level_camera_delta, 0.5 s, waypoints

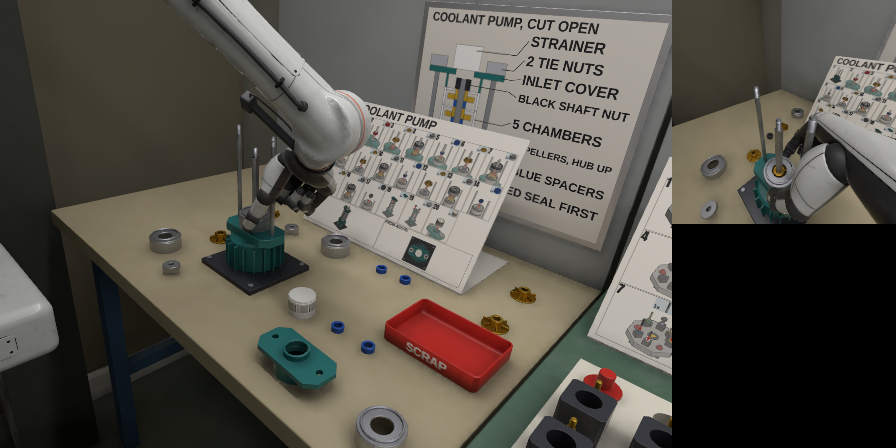R -114 346 785, -52 84 13, 25 0 97, 34, tips 20 28 176, 22 103 178, 9 64 89, -14 61 79, -31 60 72. Base. Camera 457, 3 41 91, 100 -7 0

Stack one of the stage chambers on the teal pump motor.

R500500500500500500512t501490500i500510500m500498506r500498505l501498504 B500500500
